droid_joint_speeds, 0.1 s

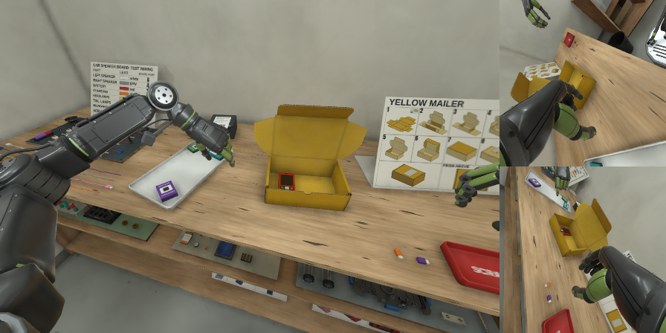R joints 90 83 -62 118 107 -68 -14, 412 -293 221, 20 4 -98, 64 75 16, 37, tips 16 21 125, 20 72 125, 4 72 125, -12 73 122, -27 75 109. L joints 81 57 -66 88 113 -75 -75, 523 240 133, 34 -5 -94, 14 99 0, 43, tips 15 -7 124, 15 -87 126, 6 -43 74, -10 -40 66, -21 -39 59. Torso joints 304. Base. Head 16 39. Camera 104 24 484, 75 22 -63, 28 -96 0

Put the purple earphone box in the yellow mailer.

[0.00, 0.00, 0.00, 0.00, 0.00, 0.00, 0.00, 0.62, 0.000, 0.000, 0.000, 0.000, 0.000, 0.000, 0.000, 0.000, 0.000, 0.000, 0.000, 0.000, 0.000, 0.000, 0.000, -0.11, 0.28, 0.17, -0.30, 0.31, -0.64, -0.96, 0.55, 0.000, 0.000, 0.000, 0.000, 0.000, 0.000, 0.000, 0.000, 0.000, 0.000, 0.000, 0.000, 0.000, 0.000, 0.000, 0.000, 0.000, 0.000, 0.00, 0.00, 0.00]
